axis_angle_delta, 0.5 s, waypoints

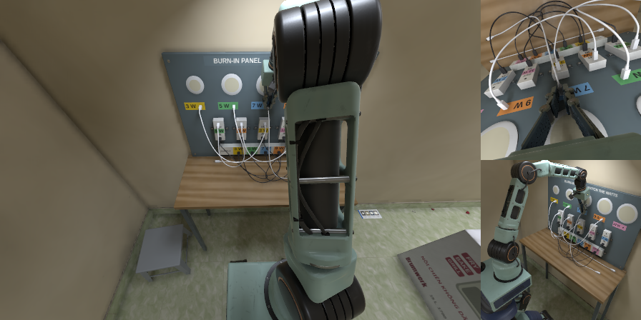R 659 -2 346, 37 1 -93, 0 100 1, 11. Base. Camera 0 133 684, 69 -1 -72, -2 -100 0

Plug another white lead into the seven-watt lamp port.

rotation: 0.04 0.90 0.44 0.1; gripper: 2.2
base: 0.0 0.0 0.0
